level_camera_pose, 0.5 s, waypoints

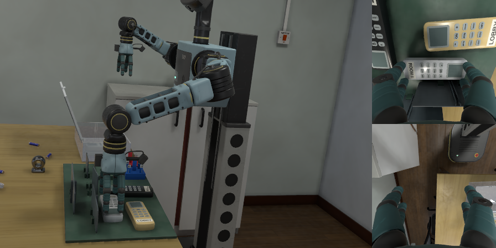R -269 253 2063, 0 100 0, 30 0 -96, 112, tips 19 -66 131, 19 66 131, -19 66 131, -19 -66 131. L -154 479 1094, 0 100 0, 27 0 -96, 107, tips 19 62 131, 19 -61 131, -19 -61 131, -19 62 131. Base. Camera 525, 2 23 97, 99 -10 0
R433563766500600500530500404112t500500500i500500500m500500500r500500500 L462620523500600500527500404107t500500500i500500500m500500500r500500500 B500500500

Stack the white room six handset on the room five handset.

L462621523500600500527500404108t500499500
